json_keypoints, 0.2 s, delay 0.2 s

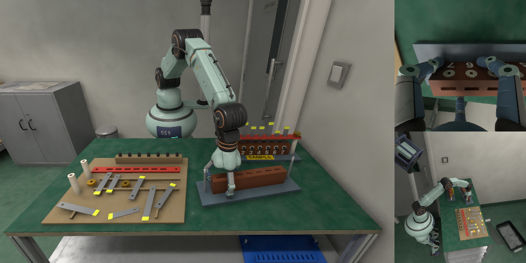R 565 255 36, 0 0 -100, 33 95 0, 72, tips 0 -44 147, 38 22 147, -38 22 147. Base. Camera 1040 156 493, -88 1 -47, 1 100 0
{"arm": {"points": [564.7, 254.9, 156.2, 550.3, 211.5, 36.2, 580.2, 298.1, 36.2], "thumb": [0.0, -43.9, 146.5], "index": [37.8, 22.0, 146.6], "middle": [-37.8, 22.0, 146.6]}, "base": [0.0, 0.0, 0.000]}

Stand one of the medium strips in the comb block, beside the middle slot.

{"arm": {"points": [595.2, 261.4, 153.9, 583.4, 221.8, 33.8, 607.4, 301.3, 33.9], "thumb": [0.0, -43.7, 146.5], "index": [35.7, 20.4, 146.5], "middle": [-34.8, 20.0, 146.6]}, "base": [-0.6, 0.0, 0.001]}
